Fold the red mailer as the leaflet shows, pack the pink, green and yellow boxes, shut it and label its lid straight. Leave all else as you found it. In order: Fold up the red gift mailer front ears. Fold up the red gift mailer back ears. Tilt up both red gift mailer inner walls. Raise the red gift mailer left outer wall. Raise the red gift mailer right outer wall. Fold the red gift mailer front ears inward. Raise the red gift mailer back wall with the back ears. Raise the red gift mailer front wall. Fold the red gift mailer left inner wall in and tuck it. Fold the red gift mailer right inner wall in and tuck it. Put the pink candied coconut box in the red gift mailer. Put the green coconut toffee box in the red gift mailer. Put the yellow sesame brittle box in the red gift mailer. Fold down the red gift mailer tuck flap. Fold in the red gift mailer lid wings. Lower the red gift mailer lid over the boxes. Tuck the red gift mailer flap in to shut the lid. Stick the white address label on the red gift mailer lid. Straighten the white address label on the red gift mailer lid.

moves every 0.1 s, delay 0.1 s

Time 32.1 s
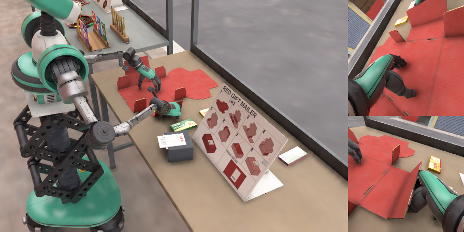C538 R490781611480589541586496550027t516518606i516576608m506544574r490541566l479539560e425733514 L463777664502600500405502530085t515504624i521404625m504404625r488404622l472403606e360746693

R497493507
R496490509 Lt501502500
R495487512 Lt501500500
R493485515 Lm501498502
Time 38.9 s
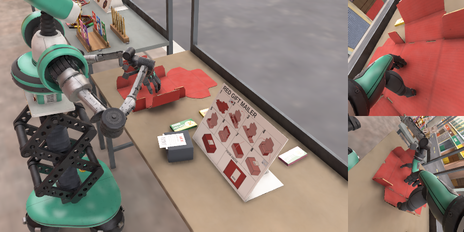C538 R464744617523597511461499592065t515507624i521587625m504587625r488587622l472589609e439718514 L463776664502600500405502530082t515502624i521404625m504405625r488404622l472403606e360746694

R475513503500495499500t500506500i500497500m500499500r500495500l500496500
Rt501518497i500491499m500496499r500496500l500496500
Rt500501500i500497500m500498500 Lm500494501
Rt500506499i500494499m500495499 Lt501499500
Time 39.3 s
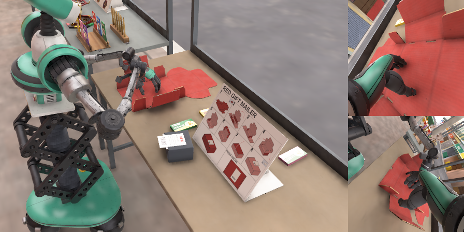C538 R455748618524596512455500589042t516521624i521577625m504580625r488579622l472581609e437719513 L463776664502600500405502530082t515501625i521404625m504405626r488404622l472403606e360746694

Rt499494501i500501500m500498500 Lt501499500
Rt500498500i501500500r500499500l500501500 Lm500493500
R500501503t500499500i500501500r500497500l500497500 Lt501499500
R497501507t500507499i500496500m500499500r500494500l500494500
R496512507501500497500t500502500i500498500m500498500r500497500l500499500 Lm500493500
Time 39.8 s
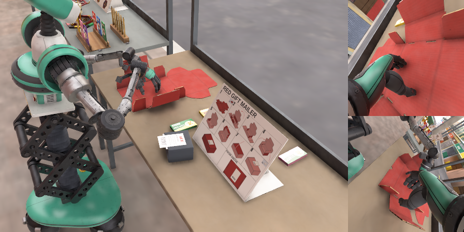C538 R455748618524596512455500589043t515519624i521576625m504577625r488577622l472580610e437719513 L463776664502600500405502530082t515502625i521404625m504405626r488404622l472403606e360746694

R498528504504500492500t500503500i500496500m500495500r500495500l500496500 Lt501500500
R499539500505499489500t500502501i500496501r500494500l500496500 Lm501492500
R499538499506499489500i500496500m500495500l500496500
R499531499505499491500t500503500i500496500m500496500r500494500l500496500
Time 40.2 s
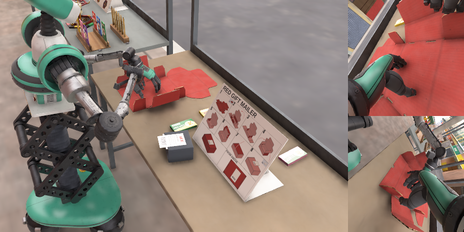C538 R454757620532593516455500589034t515523624i521572625m504572625r488570622l472574610e434721511 L463776664502600500405502530082t515502624i521404625m504405625r488404622l472403606e360746694

R500523500t500505500i500494500m500495500r500496500l500494500
R501513501t500509500i500492500m500491500r500494500
R500506503t500504500i500495500m500496500r500494500l500494500 Lm500493501
Rt500504500i500494500m500496500r500494500l501494500
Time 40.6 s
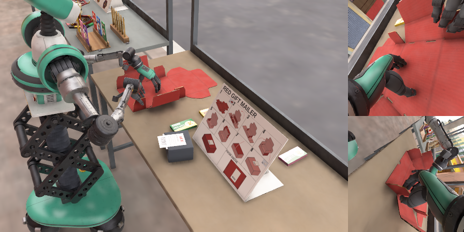C538 R454766620539590520454500589023t515528624i521565626m504566625r488564622l472568610e430722508 L463776664502600500405501530083t515502624i521404625m504403625r488404622l472403606e360746694

Rt500504500i500495500m500496500r500494500l501494500
Ri500495500r500494500l500494500 Lt501501500
Rt500504500i500494500m500495500r500494500l500494500
Rt499505500i500494500m500495500r500495500l500494500
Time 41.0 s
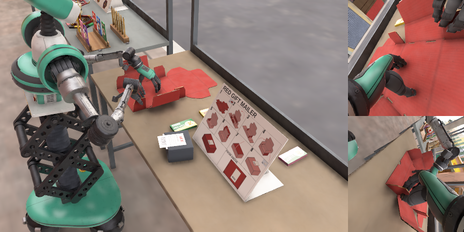C538 R454767620539590520454500589011t516534625i521558626m504560625r488556622l473561610e430723509 L463776664502600500405502530083t515502624i521404625m504404625r488404622l472403606e360746694

Rt499505500i500494500m500495500l500494499
Rt500505500i500495500m500495500 Lm500493501
Rt500500499i500498500m500495500
Rt500504499i500496499m500499500r500498499l500498500 Lt502501500
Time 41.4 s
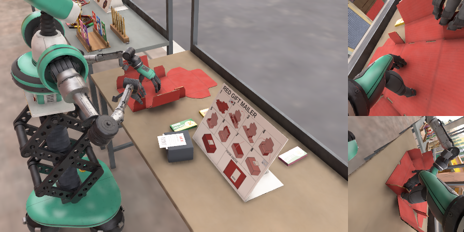C538 R454767620539590520454500589002t515537625i521553626m504555625r487552622l472553609e430723509 L463776664502600500405502530083t515502624i521404625m504404625r488404622l472403606e360746694

Rt502518493i499489496m500498498r500497498l500496500
Rt504531486i498483492m500495496r501496498
Rt505537481i498479490m500492496r501495498
R504499502497501505500
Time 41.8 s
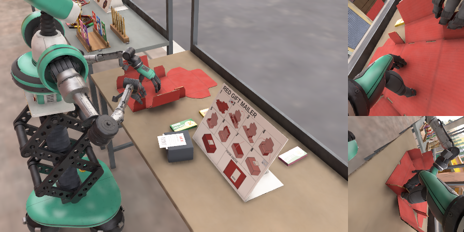C538 R454767620539590520454500589000t515538624i521552626m504553624r487551622l472551609e430723509 L463776664502600500405502531083t515502624i521404625m504404625r488404622l472403606e360746694

R508497505492500512500m501494497
R512495509488500518500
R514495510487500520500i498479489m501493496r501494497 L499510500
R515496511487499521500
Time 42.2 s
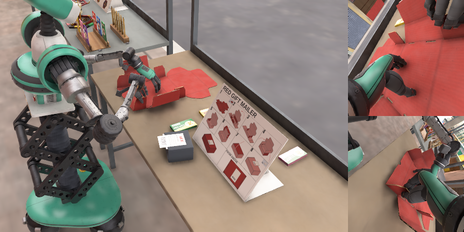C538 R455766621530594514454501589000t515540624i520552626m504552624r487551622l472549609e435726516 L463776664502600500405502531083t515502624i521404625m504404625r488404622l472403606e360746694

R516497511487499521500
R516498511487499521500 Lt502502500m500494500
R517500511487499521500
R517501511488500521500
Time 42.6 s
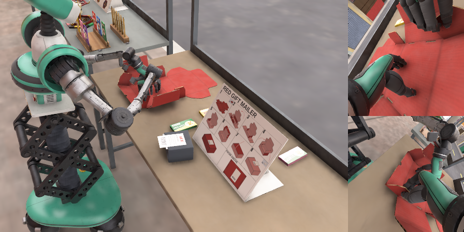C538 R459765624501600497452504587000t516539624i522551626m504552624r487551621l472549609e443729533 L463776664502600500405502531083t515502624i521404625m504404625r488404622l472403606e360746694

R517503511489500519500
R517504510491501516500
R518506510493501512500
R517508509495501508500 Lm501494501
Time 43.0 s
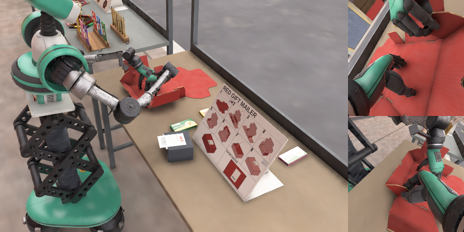C538 R464765628471594479449503586000t516540624i522551626m504552624r487551621l472549609e449728550 L463776664502600500405502531083t515502625i521404625m504404625r488404622l472403606e360746694

R516510509498500504500
R513509507499501501500 Lt502503500
R508506505500501500500t503534481i497480490
R505504502 Lm501496500
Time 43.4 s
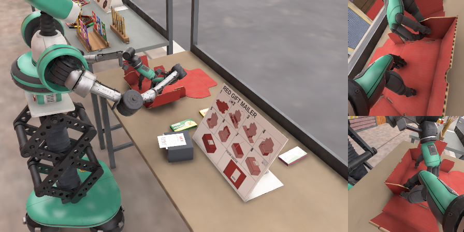C538 R469768630463590475449503586000t516540624i522551625m504552624r487552622l472549609e451726559 L463776664502600500405502530083t515501625i521404625m504403625r488404622l472403606e360746694

Lt502504499
hold
Rt501531485i498481492m501494497 Lm501497501
R503501502t500515495i499491497m500497499r501497499
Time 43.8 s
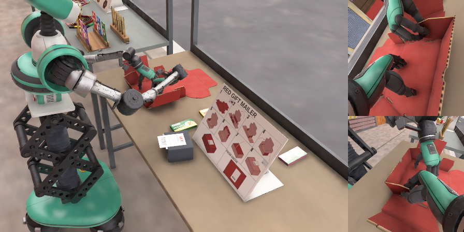C538 R470768630463589475449503586000t516540624i521551626m504552624r487552622l472549609e451726560 L463776664502600500405501530084t515502624i521404625m504403625r488404622l472403606e360746694

R503499502t500499500i499500500m499500500r500501500
R502497502i500502500m499501500l500501500
R502493501t500502499i500499499m500499499r500499500 Lm502498501
R500484500503499496500t499502499i500499499m501500499r500499500
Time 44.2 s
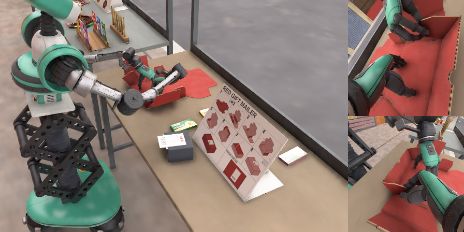C538 R470767631463590476449503586001t517537625i521553626m503553625r487553622l472549609e451726559 L463776664502600500405502530084t515503624i521404625m504403625r488404622l472403606e360746694

R498472498506498491500t499501500i499500500m500501500r500501500l500501500
R499464499510497486500t499494499i500508499m500507500r500507499l501506500 Lm501498501
R502461500512496484500t499494500i500509500m500507501r500507500l500512501
R517471507511496487500t499494500m500507501r500508500l500510500 Lt501501500
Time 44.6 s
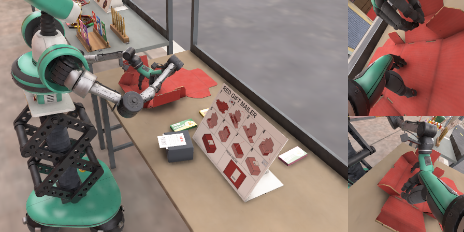C538 R470755631478596484447502585006t516536624i521556625m504556624r487556622l472553609e451725553 L463776664502600500405502530085t516503624i521404625m505403625r488404622l472403606e360746694

R536486515507497491500i500503500m500503501r500504500l500507500 Lt500501500
R549497522505498493500t500494500i500505500m500507500r500508500l500507500 Lm501498501
R552500523505498493500t500496500i500504500m500504500r500503500l500504500 Lm501499501
R552499523506498493500t500494500i500506500m500506500r500506500l500508500
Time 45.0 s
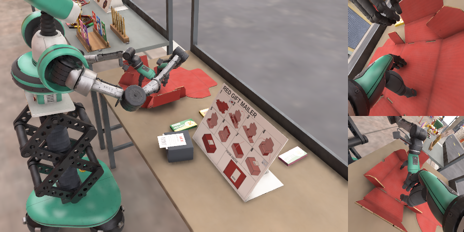C538 R485749637492599494443500583019t515530624i521563625m504563625r487564622l472564609e454719558 L463776664502600500405502530085t516503624i521404625m504403625r488404622l472403606e360746694

R551499522505498493500t500493500i500507500m500507500r500507500l500509500
R537500516504499495500 Lt500499500m500499501
R518501508
Rt500499500
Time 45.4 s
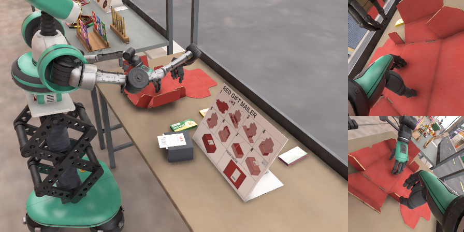C538 R502749645499600500442499581033t515523624i521571625m504571625r487571622l472573609e457708574 L463776664502600500405502530085t516503624i521404625m504403625r488404622l472403606e360746694

R501501500
hold
Rt500501500i500499500m500499500r500498500l500499500 Lm501500501
R502511501t500503500i500498500l500498500
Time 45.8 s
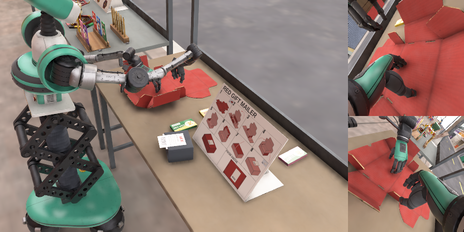C538 R503749645500600501442499581034t515522624i521571625m504571625r487572622l472574609e457708575 L463776664502600500405502530085t515503624i521404625m504403625r488404622l472403606e360746694

R503525501t500500501i500499500m500500501l500499500
R502535501t500502500i500498500m500499500r500497500l500496500
R502536500t501512497i500493498m500497499r500495500l500494500 Lt500498500
R501529500t500504500i500497500m500496500l500497500 Lt500498501m501501501
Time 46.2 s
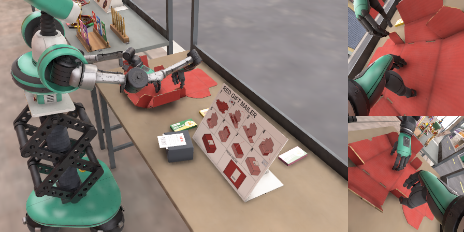C538 R503759645499600500442499581031t515524624i521569625m504571625r487569622l472571609e456709577 L463776664502600500405502530085t515503624i521404625m504403625r488404622l472403606e360746694

R501521500t500503500i500496500m500494500r500495500l500495500
R500512502t499499501i500498501m500491500r500494500l500495500
R499505505t499502500i500496500m500495500
R499501505t500503500i500496500m500495500l501497500 Lt499497500
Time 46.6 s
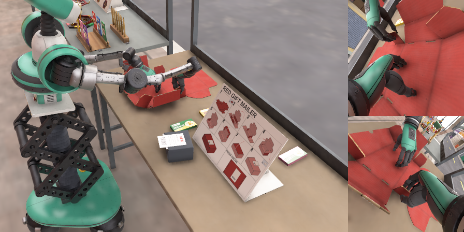C538 R503766645500600500442499581019t515529624i521564625m504563625r487562622l472564609e454711579 L463776664502600500405502530084t515503625i521404625m504403625r488404622l472403606e360746694

Rt500503500i500496500
Rt500503500
Rt500506498i500497499m500498499r500496500l500495500
Rt500499500i500499500m500499500r500497500l500496500 Lm501502501
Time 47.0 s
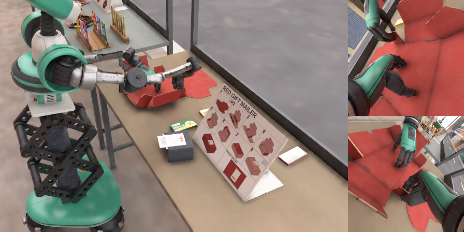C538 R503766646500600500442500581012t515533624i521560625m504559625r487560622l473562609e454711580 L463776664502600500405502530085t515503624i521404625m504403625r488404622l472403606e360746694

Rt500503500i500496500m500495500r500494500l500495500 Lm501502502
Rt500501502m500496501r500494500l500495500
Rt500503501i500496500m500495500l500495500 Lt499496501
Rt500504500i500495500m500495500l500496500 Lm502503501
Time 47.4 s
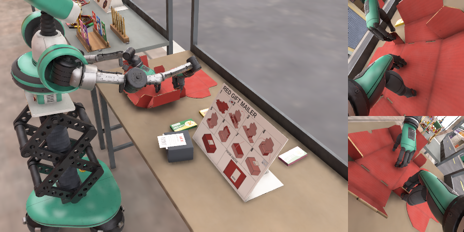C538 R503766646500600500442500581007t515535624i521557625m504556625r487554622l473557609e454711580 L463776664502600500405502530085t515503624i521404625m504403625r488404622l472403606e360746694

Rt500506500i500495500
Rt500506500
Rt501510497i500495498m500498499r500496500l500496500
Rt502523489i499488494m501494496
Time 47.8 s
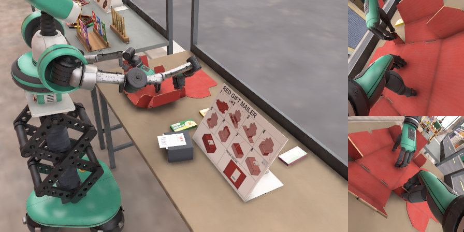C538 R503766646500600500442499581000t515538626i521553626m504552626r487551622l472553609e454711580 L463776664502600500405502530084t515503625i521404625m504403625r488404622l472403606e360746694

Rt504534481i498482490m501491494 Lt499495500m501503501
Rt504534481i498481490m501491494r501494497
Ri498480491m500490495r502493497
hold
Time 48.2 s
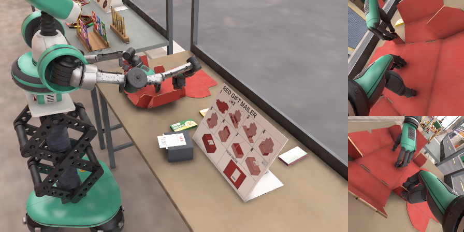C538 R503766646500600501442499581000t516540624i524553625m505551624r487549622l472549609e454711580 L463776664502600500405502530085t515503624i521404625m504403625r488404622l472403606e360746693

Lm501504501
Ri499480490r501493496
Lt499494501
hold
hold
